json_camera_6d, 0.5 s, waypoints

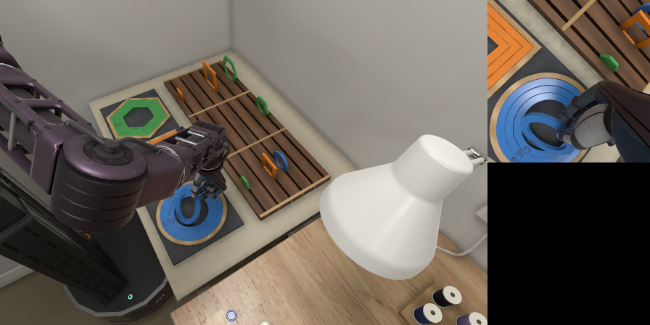R -116 80 715, -56 73 39, 62 6 78, 2, tips 12 32 105, 20 46 105, 5 46 106, -9 36 47, -18 35 43. Base. Camera 1567, -1 -58 -82
{"arm": {"position": [-0.116, 0.080, 0.715], "rotation": [-0.546, -0.681, 0.489, 0.624, 0.059, 0.779], "gripper": 0.002, "thumb": [0.012, 0.032, 0.105], "index": [0.020, 0.046, 0.105], "middle": [0.005, 0.046, 0.106], "ring": [-0.009, 0.036, 0.047], "little": [-0.018, 0.035, 0.043]}, "base": [0.000, 0.000, 0.000]}

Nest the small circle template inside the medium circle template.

{"arm": {"position": [-0.104, 0.097, 0.751], "rotation": [-0.545, -0.682, 0.487, 0.642, 0.035, 0.766], "gripper": 0.007, "thumb": [0.012, 0.028, 0.104], "index": [0.021, 0.050, 0.105], "middle": [0.005, 0.050, 0.106], "ring": [-0.009, 0.035, 0.047], "little": [-0.018, 0.035, 0.043]}, "base": [0.000, 0.000, 0.000]}
